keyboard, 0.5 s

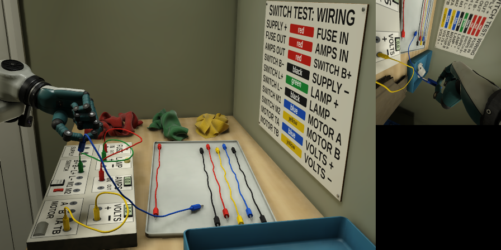R -200 270 724, 44 45 -78, 87 0 49, 0, tips 17 37 107, 19 52 108, 7 44 67, -10 41 59, -21 41 54. Base. Camera 503, 0 31 95, 100 0 0

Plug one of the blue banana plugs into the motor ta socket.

> a22 f89 s17 thumb 0 1 -1 index 1 -2 -1 middle 0 1 -1
